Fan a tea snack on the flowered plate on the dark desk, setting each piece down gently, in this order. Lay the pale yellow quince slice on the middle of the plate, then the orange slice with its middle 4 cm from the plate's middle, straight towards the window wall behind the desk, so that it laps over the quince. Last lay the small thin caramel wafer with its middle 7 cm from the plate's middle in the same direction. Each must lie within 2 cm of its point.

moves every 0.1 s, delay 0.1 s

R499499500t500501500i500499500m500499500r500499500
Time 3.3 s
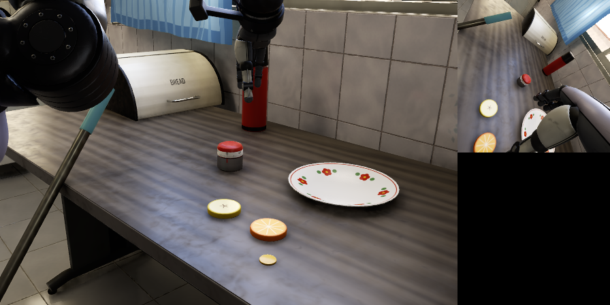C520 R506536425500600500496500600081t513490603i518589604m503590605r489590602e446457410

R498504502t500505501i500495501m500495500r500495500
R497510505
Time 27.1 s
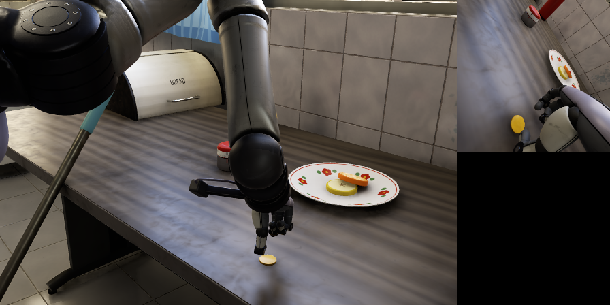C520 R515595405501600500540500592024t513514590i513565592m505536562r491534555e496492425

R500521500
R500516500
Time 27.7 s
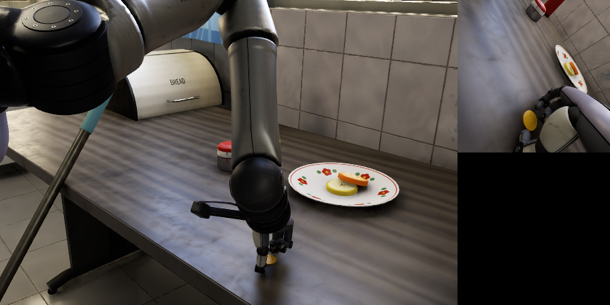C520 R516601405501600500540500592024t513514590i513565591m505536562r491534555e500497423

Rt501504500i501496500
Ri501495500
Rt501504500
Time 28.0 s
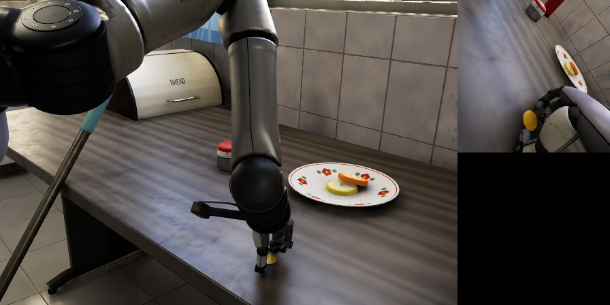C520 R516601405501600500540500592020t514517590i514562591m505536562r491534555e500497423

R499500500i500495500
Ri500495500
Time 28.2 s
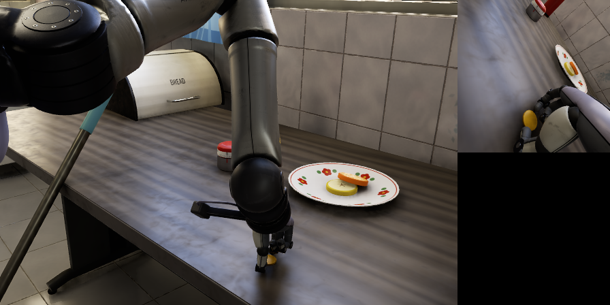C520 R516601405501600500540500592017t514519591i514559591m505536562r491534555e500497423

Rt500502500i500495500
Rt500503500i500496501
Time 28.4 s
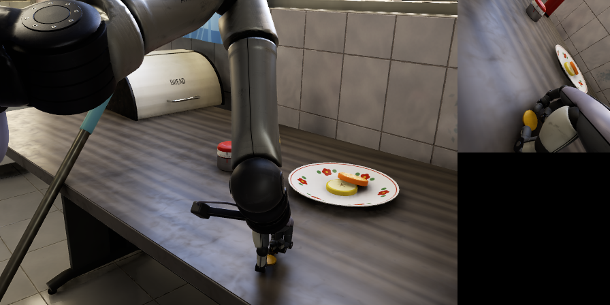C520 R516601405501600500540500592014t514519591i514556591m505536562r491534555e500497423

Rt500504500i500496501
Rt500501499i500499499
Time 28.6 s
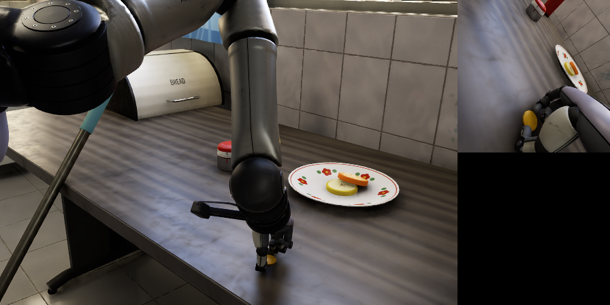C520 R516601405501600500540500592013t514520591i514556592m505536562r491534555e500497423

Rt500502499i501497498m500500498r500500497
Rm500500497
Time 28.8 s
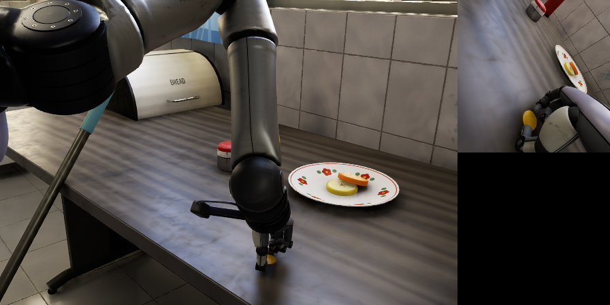C520 R516601405501600500540500592013t514521590i514556591m505536562r491534555e500497423

Rt500504499i501495498
Rt500503499m500500497r500500498
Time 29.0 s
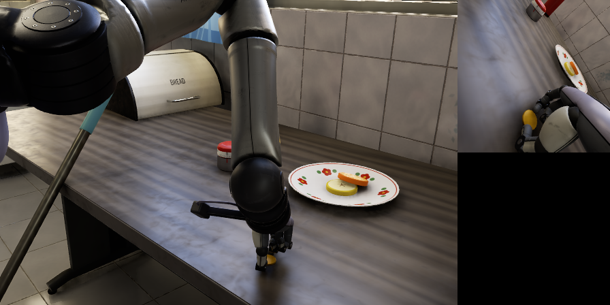C520 R516601405501600500540500592012t514521590i515556591m505536560r491534553e500497423

Rr500500498
Rm500500497r500500498
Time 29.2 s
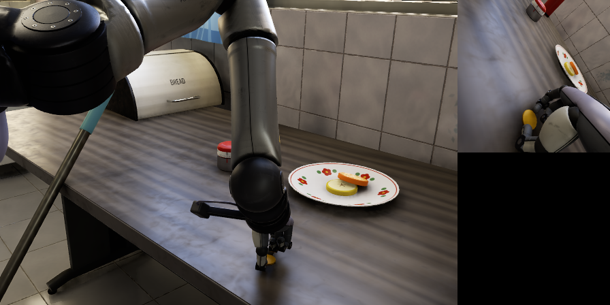C520 R516601405501600500540500592012t514521590i515556591m505536558r491534552e500497423

hold
Rm500500498r500501498
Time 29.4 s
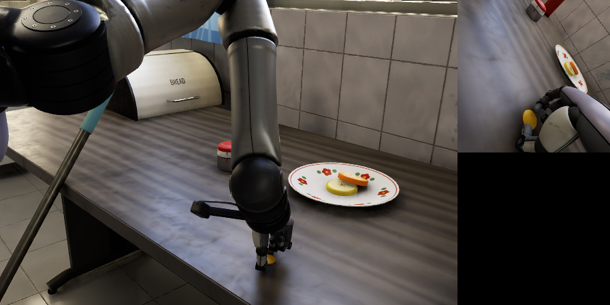C520 R516601405501600500540500592012t514521590i515556591m505536556r491534550e500497423

R499498500
R499493500m500501498
R500485501501501500500
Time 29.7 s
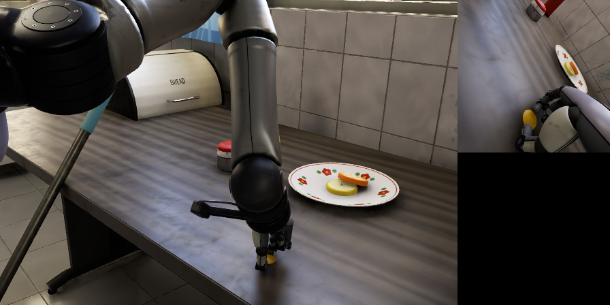C520 R516601405501600500540500592012t514521591i515556591m505536555r491535549e500497424

R502475504501502500500
R508471512500503500500
